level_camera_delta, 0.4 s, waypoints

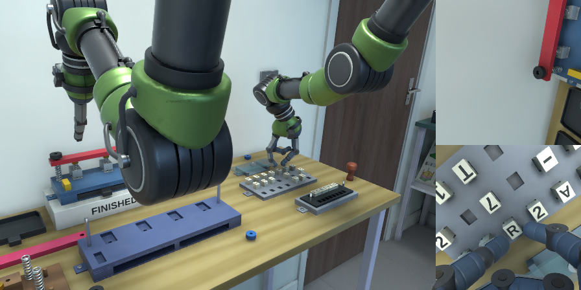R 209 416 1015, -8 100 -1, -100 -8 -6, 0, tips 0 -8 145, 12 22 147, -12 -22 98. L -312 168 723, -48 55 68, 32 83 -45, 126, tips 0 75 145, 12 -74 147, -12 -74 147. Base. Camera 471, 1 34 94, 100 -2 0

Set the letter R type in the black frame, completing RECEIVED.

R499509503498489498500t500500500i500500500m500500500 L500500500 B500500500
